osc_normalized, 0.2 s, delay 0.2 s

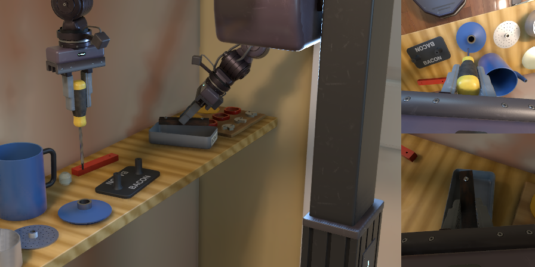R 467 -321 921, 59 32 -74, 47 -88 0, 24. L 418 167 1098, 0 0 -100, 31 95 0, 28. Base. Camera -477 1169 1500, 48 -81 -33, -86 -52 1

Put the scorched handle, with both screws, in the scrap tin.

[0.001, -0.004, -0.106, 0.000, 0.000, 0.000, 1.00, 0.000, 0.000, 0.000, 0.000, 0.000, 0.000, 1.00, 0.000, 0.000, 0.000]
